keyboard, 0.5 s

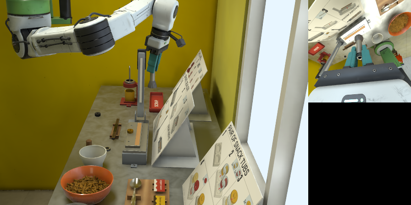R 4 406 1343, -19 98 8, -39 0 -92, 18. Base. Camera 790, 1 38 93, 100 -2 0

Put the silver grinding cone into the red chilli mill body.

> x10 B -73 66 16.2
